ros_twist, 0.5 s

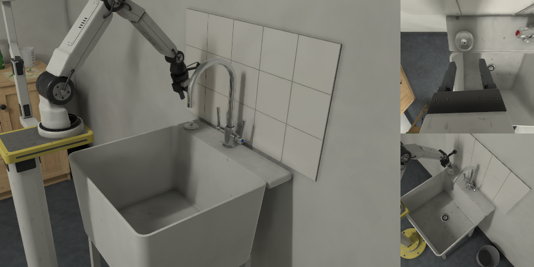R 634 54 454, 33 3 -94, 12 -99 1, 44. Camera -212 -1143 1004, 55 71 -43, 80 -60 3

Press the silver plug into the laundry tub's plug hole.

twist: {linear: {x: 0.029, y: 0.018, z: -0.104}, angular: {x: 0.02, y: 0.00, z: -0.01}}
gripper: {position: 0.041}
